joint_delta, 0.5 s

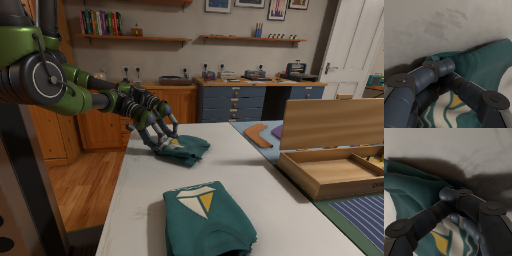R joints -66 -2 77 -70 -98 -72, 365 -17 30, 43 -33 -84, -67 52 -54, 0, tips 0 0 144, 12 -1 146, -12 1 146. L joints -6 -19 93 85 -34 85, 443 80 29, 41 -36 -84, 63 -55 54, 0, tips 0 -1 144, 12 -1 146, -12 1 146. Torso joints 738. Base. Camera 283 -655 362, 29 88 -37, 95 -30 3

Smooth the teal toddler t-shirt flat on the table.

R501507471503508519501t500522485i500480488m500482489 L500507475525502470500t500478485i500519489m500520488 B500500500
